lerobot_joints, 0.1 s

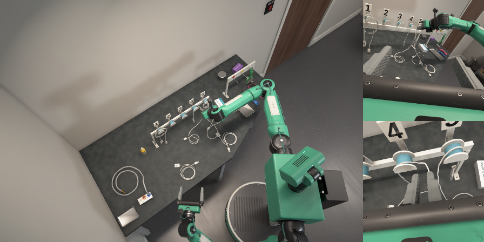R joints 82 88 -87 123 -141 86 91, 518 -579 1054, 45 -59 -67, -80 -60 -1, 14. L joints 43 17 -19 103 -76 74 -25, 572 16 1188, -7 -99 -7, -96 5 26, 110. Torso joints 661. Camera 524 325 2578, 8 -47 -88, -100 -6 -6
{"right_j1.pos": 82.4, "right_j2.pos": 87.8, "right_j3.pos": -86.6, "right_j4.pos": 122.6, "right_j5.pos": -141.0, "right_j6.pos": 85.7, "right_j7.pos": 91.3, "right_grip.pos": 12, "left_j1.pos": 43.0, "left_j2.pos": 16.7, "left_j3.pos": -19.4, "left_j4.pos": 102.5, "left_j5.pos": -76.2, "left_j6.pos": 73.8, "left_j7.pos": -25.4, "left_grip.pos": 100, "t1.pos": 661.2}

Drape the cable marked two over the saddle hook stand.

{"right_j1.pos": 82.3, "right_j2.pos": 87.8, "right_j3.pos": -86.7, "right_j4.pos": 122.5, "right_j5.pos": -141.1, "right_j6.pos": 85.6, "right_j7.pos": 91.4, "right_grip.pos": 12, "left_j1.pos": 42.9, "left_j2.pos": 16.7, "left_j3.pos": -19.4, "left_j4.pos": 102.5, "left_j5.pos": -76.2, "left_j6.pos": 73.8, "left_j7.pos": -25.5, "left_grip.pos": 100, "t1.pos": 663.5}
